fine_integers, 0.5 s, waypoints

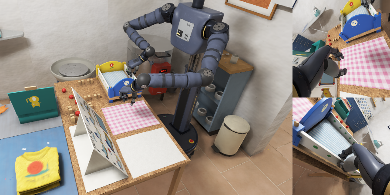R 376 -193 96, 3 -19 -98, 97 -23 8, 2, tips 15 36 124, 26 53 126, 6 54 125, -9 38 59, -21 38 54. L 610 139 154, 1 0 -100, -20 98 0, 36, tips 15 -21 124, 23 -72 126, 6 -72 125, -10 -40 66, -22 -39 60. Base. Camera 1133 907 859, -52 -62 -58, -81 58 11
37614,-19281,9603,23343,18328,-1379,231,1503,3602,12432,2567,5255,12621,614,5411,12505,-949,3773,5921,-2055,3810,5445,61002,13937,15379,-3230,31197,19,3582,1475,-2140,12443,2346,-7198,12558,616,-7247,12523,-1013,-3978,6608,-2156,-3924,5982,0,0,0

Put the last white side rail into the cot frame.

37560,-19239,8363,23343,18326,-1369,0,1814,6067,11420,2032,3928,12046,526,4306,11915,-983,3814,5844,-1978,3819,5469,60995,13932,15385,-3231,31196,19,3602,1491,-2074,12444,2392,-7219,12553,619,-7250,12519,-1033,-4010,6547,-2096,-3926,5910,-22,0,-1
